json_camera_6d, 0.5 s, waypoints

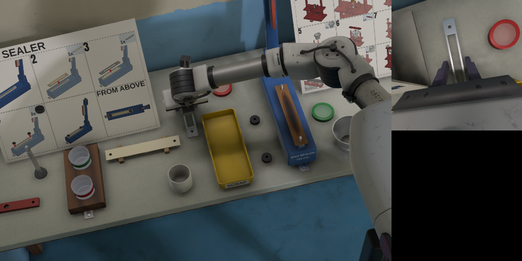R -27 -69 1763, 0 18 98, 98 -22 4, 39. Camera 1384, -10 -59 -80
{"arm": {"position": [-0.027, -0.069, 1.763], "rotation": [-0.221, -0.959, 0.178, 0.975, -0.218, 0.037], "gripper": 0.039}}

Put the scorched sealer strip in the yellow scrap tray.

{"arm": {"position": [-0.011, -0.109, 1.696], "rotation": [-0.221, -0.959, 0.179, 0.975, -0.218, 0.037], "gripper": 0.039}}
